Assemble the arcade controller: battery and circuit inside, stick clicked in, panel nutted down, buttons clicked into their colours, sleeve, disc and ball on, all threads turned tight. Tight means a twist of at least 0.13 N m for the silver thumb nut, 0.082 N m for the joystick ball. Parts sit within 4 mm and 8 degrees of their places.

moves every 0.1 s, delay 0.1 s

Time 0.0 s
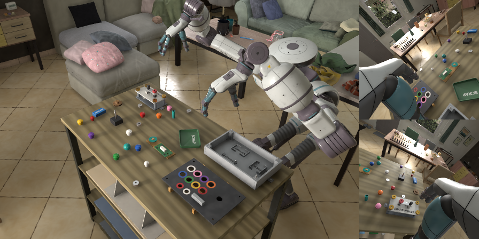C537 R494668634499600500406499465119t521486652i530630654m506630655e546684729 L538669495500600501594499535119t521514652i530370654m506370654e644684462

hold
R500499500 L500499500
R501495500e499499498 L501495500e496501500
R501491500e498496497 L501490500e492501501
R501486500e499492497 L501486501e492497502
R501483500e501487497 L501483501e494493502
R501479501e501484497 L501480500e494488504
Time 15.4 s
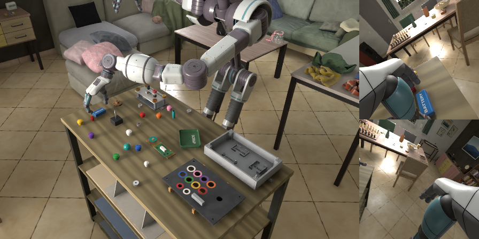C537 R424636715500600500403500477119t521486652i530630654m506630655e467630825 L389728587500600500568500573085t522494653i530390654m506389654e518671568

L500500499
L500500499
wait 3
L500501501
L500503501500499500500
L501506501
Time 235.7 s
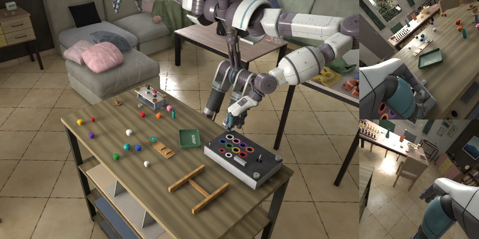C537 R424636715500600500403500477119t521486652i530630654m506630655e467630825 L564721531499600499591501541020t522468653i522410655m509446593e689617564

L504502514i501507500
L493501505i501507499
L479502497i501508499
L471501490i500503499
L473501487i500499500
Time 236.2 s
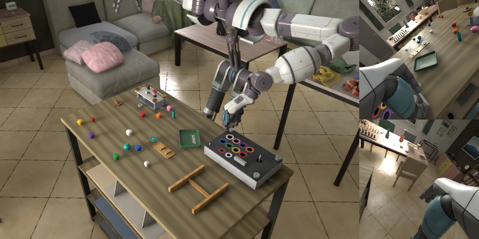C537 R424636715500600500403500477119t521486652i530630654m506630655e467630825 L558722533500600500592500540016t522468653i523418654m509446593e686621560

L489499488
L506499491i500498500
L515499491
L514500489t495499499
L508501485
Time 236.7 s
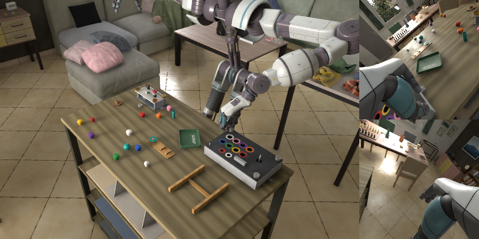C537 R424636716500600500403500477119t521486652i530630654m506630655e467630825 L557721530500600500592500540016t527468653i523416654m509446593e685622559

L503502481t491501500e501503500
L497502481t490499500
L495502484t490494499
L505503490t491490498
L516502501t497491499
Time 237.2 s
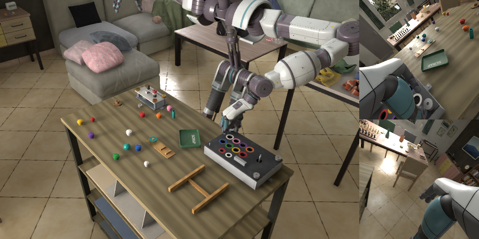C537 R424636715500600500403500477119t521486652i530630654m506630655e467630825 L558721523500600500592500540019t517471653i523416654m509446593e685623558

L514500514t502498500
L503500523t505501501
L497501518
Lt503502500
L499501499
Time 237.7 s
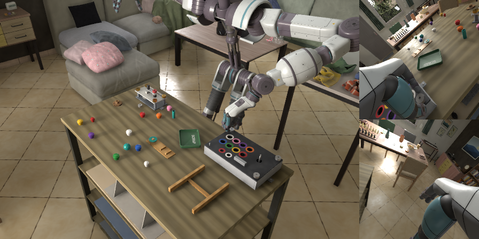C537 R424636716500600500403500477119t521486652i530630654m506630655e467630825 L561722529500600500592500540016t521468653i523416654m509446593e687620561

hold
hold
Lt500496500i500502500
L500500501501501500500t500495500i500503500
hold
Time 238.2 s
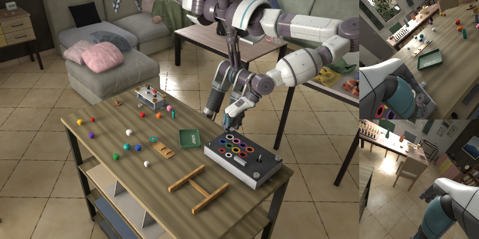C537 R424636715500600500403500477119t521486652i530630654m506630655e467630825 L561722529500600500592500540013t521465653i523418654m509446593e687620561

Lt500496500i500503500
Lt500497500i500503500
Lt500502500i500503500
L500500500500502500500t500502500i500504500
L500500500500503500500t500494499i500504499
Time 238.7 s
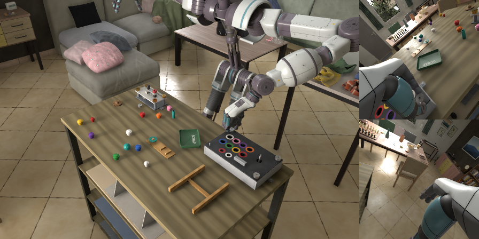C537 R424636715500600500403500477119t521486652i530630654m506630655e467630825 L561722529500600501592500539011t521465653i523421655m509446593e687619561

L500500500500506500500t501482495i502515495m500500497
L500500500500509500500t503472491i505525491m500501496
L500500500500513500500t503471489i505527489
L500500500500516500500t502471490m500500496
L500500499500517500500i503527489m500500496
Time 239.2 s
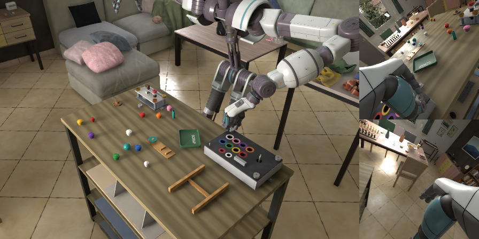C537 R424636715500600500403500477119t521486652i530630654m506630655e467630825 L561722529500600500598500522005t523461652i525423654m509447588e686619560

L500500499500517500500m500500496
L500500498500517500500i505526490m500500496
L500500499500517500500
L500500499500517500500t499472490m500500496
L499500500500516500500
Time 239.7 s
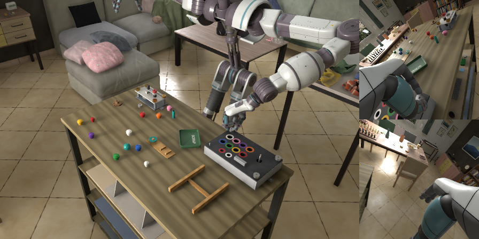C537 R424636715500600500403500477119t521486652i530630654m506630655e467630825 L561722529500600500600500494005t526460653i525423654m509446582e685622558

L499500499501512500500
L499500500501509500500t497473490i503527489m500499498
L500500499500507500500
L500500500500506500500
L500500499500506500500t496473490m500499499
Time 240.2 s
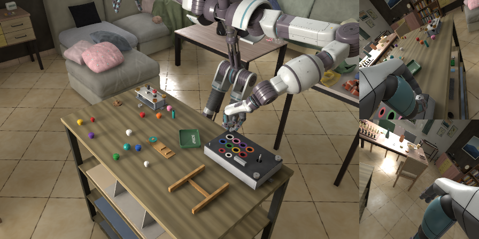C537 R424636715500600500403500477119t521486652i530630654m506630655e467630825 L561722529500600501598500478005t526460653i524423654m509445579e683624557

L500500499500506500500
L500500499500510500500
L500500499500513500500
L499501500500511500500
Lt494474490
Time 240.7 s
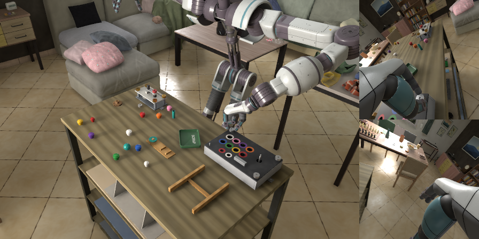C537 R424636715500600500403500477119t521486652i530630654m506630655e467630825 L561722529500600500593501463006t527460653i524423654m509445578e681626555

L500500500
hold
hold
Lt496487496i502514496
Lt501500500i500500501
Lt500501500i500499500
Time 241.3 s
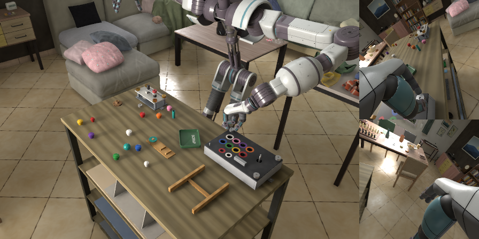C537 R424636715500600500403500477119t521486652i530630654m506630655e467630825 L561722529500600500593500463007t527460653i523422655m509445578e681627554

L500501500500500500500
Lt499501500i500500499
Lt499501500
Lt499504500i499497500
Lt499505500i499496500
hold
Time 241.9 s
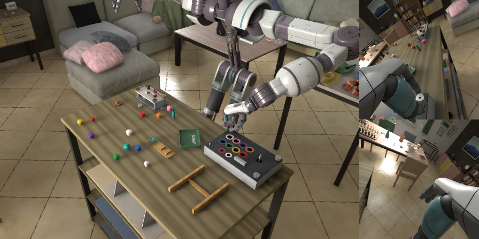C537 R424636715500600500403500477119t521486652i530630654m506630655e467630825 L561722529500600500593500463013t526465653i523418655m509445578e681627554

Lt498503500m500501506
Lt497502500m500502509
Lt496501500m500502509
Lm500500504
Lm500500503
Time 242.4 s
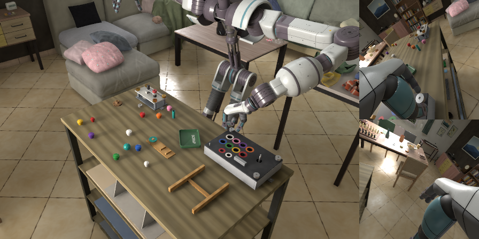C537 R424636715500600500403500477119t521486652i530630654m506630655e467630825 L561722529500600500593500463016t522468653i523416654m509447588e681627554

Lm499500503
hold
Lm500500503
L499498500t500502500i500498500m500499502
L499490500m500499502
L496481502
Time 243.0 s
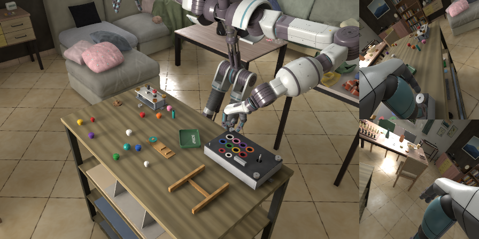C537 R424636715500600500403500477119t521486652i530630654m506630655e467630825 L561721529500600500593500463019t522469653i523414655m509446592e681626555

L485476510500501500500
L471478519500502500500t500501500
L458483526500503500500
L452488528500503500500
L450492529500503500500
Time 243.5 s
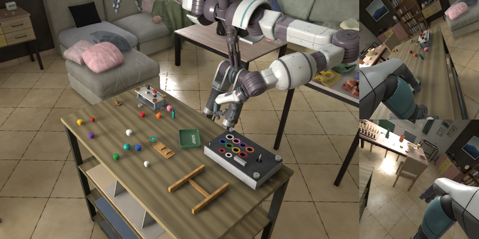C537 R424636715500600500403500477119t521486652i530630654m506630655e467630825 L546711538500600500591500460020t522470653i523414655m509446593e675632550

L450494529500503500500
L450495530500503500500e461527475
L450496531500504500500e459527476
L450496531500504501500e454525477
L450498531501504500500
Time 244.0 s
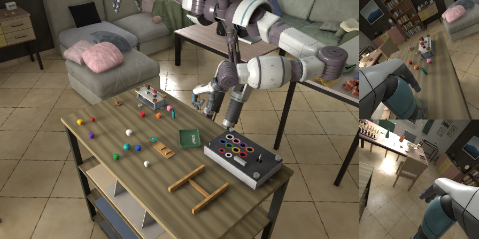C537 R424636715500600500403500477119t521486652i530630654m506630655e467630825 L524708552500600500589500455020t522471653i523414655m509446593e660643540

L450498529500503500500
L449496529500504501500
L450497530500504501500
L451497530500504501500
L450497530500504501500e442515490
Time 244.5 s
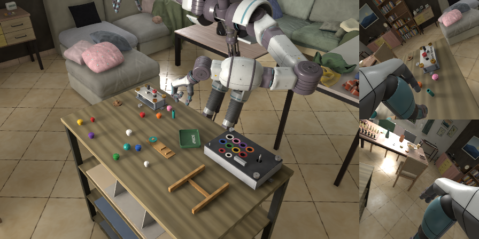C537 R424636715500600500403500477119t521486652i530630654m506630655e467630825 L497707569500600501586500448020t522471653i523414655m509446593e628658530

L450497530500504501500
L450497530500504500500
L450499530500503500500
L450500530500503501500
L451502530499503501500e442509505
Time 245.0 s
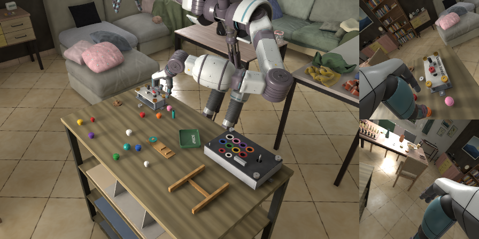C537 R424636715500600500403500477119t521486652i530630654m506630655e467630825 L472706585501600501582500443020t522471653i523414655m509446593e597665529

L451507529499504501500e443508508
L452512529500504501500e445510511
L455523527500503501500e451516514
L460531524500502501500e459518515
L470539517500502501500
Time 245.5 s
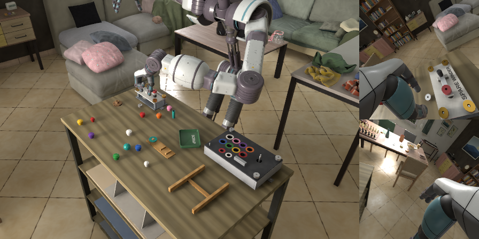C537 R424636715500600500403500477119t521486652i530630654m506630655e467630825 L449714599501600501579500438020t522471653i523414655m509446593e571670535

L481543511500502501500
L491538505500502501500
L497529502
L500515499
hold
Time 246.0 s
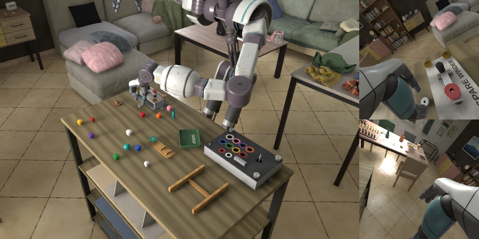C537 R424636715500600500403500477119t521486652i530630654m506630655e467630825 L444730603500600501577500436020t522471653i523414655m509446593e566678540

hold
L500500500
hold
L500502500
L500504499
L500506500
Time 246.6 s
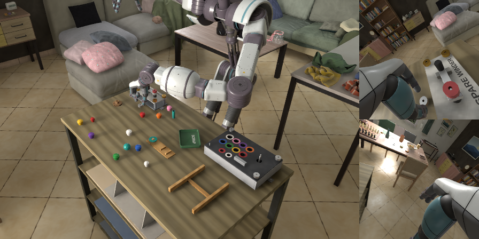C537 R424636715500600500403500477119t521486652i530630654m506630655e467630825 L444731603500600501577501436020t522471653i523414655m509446593e566679540

L500506500
L500506500
L500506500
L500506500
L500506500
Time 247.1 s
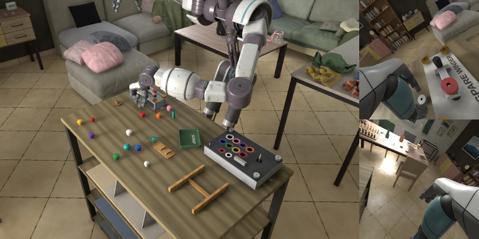C537 R424636715500600500403500477119t521486652i530630654m506630655e467630825 L444734602500600501577501436020t522471653i523414655m509446593e567680540

L500506500
L500507500
L500506500
L500500500
Lt499500500
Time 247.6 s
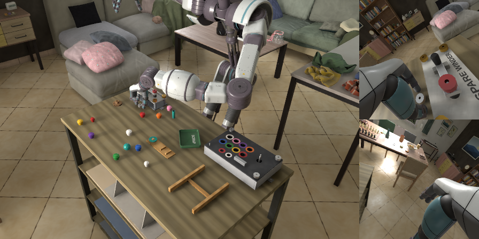C537 R424636715500600500403500477119t521486652i530630654m506630655e467630825 L444736603500600501577501436020t522471653i523414655m509446593e567682541

hold
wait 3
Li500499500
Lt500497500i500503500
Lt500496500i500504500
L500500500499500500500t500496500
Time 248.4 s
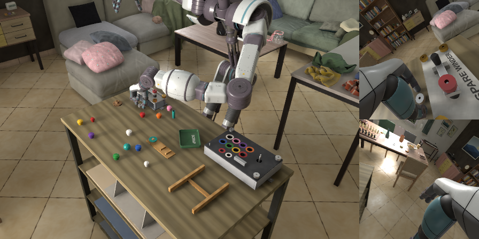C537 R424636715500600500403500477119t521486652i530630654m506630655e467630825 L444736603500600501577501436019t521470653i523415655m509446593e567682541

Lt500496500i500504500
Lt500496500i500504500
Li500504500
Lt500497500i501504500
Lt500497500i501505500
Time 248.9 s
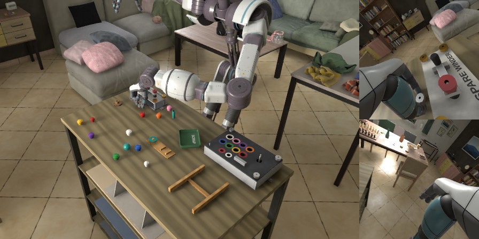C537 R424636715500600500403500477119t521486652i530630654m506630655e467630825 L444736603500600500577500436011t522464653i523420655m509446593e567681541

Lt500501500i500501500
Lt500496499i500504499m500500499
Lt501491497i501508497m500500496
L500495500t501488497i502511497
L500486499m500500496
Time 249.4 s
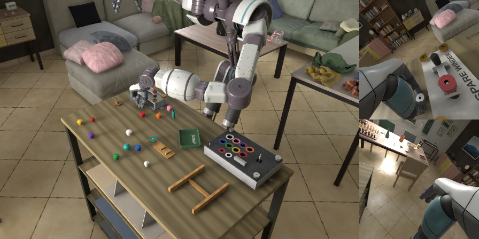C537 R424636715500600500403500477119t521486652i530630654m506630655e467630825 L444736603500600500577500436008t522462653i523422654m509446590e567681541

L505474494500498500500m500500496
L515468485500495500500m500500496
L526467474500492500500m500500496
L534472466501490500500
L537479461501489500500m500500496e548483484
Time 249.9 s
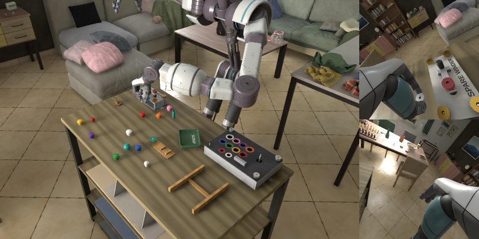C537 R423636715500600500403500477119t521486652i530630654m506630655e467630825 L450723595500600500582500443007t522462653i524422655m509446584e573676537

L539486459500489499500e551483486
L539488458500489499500m500500496e551483490
L539490458500488499500e553485493
L540492458500487500500m500499498e553485495
L540493458500487500500e552486498
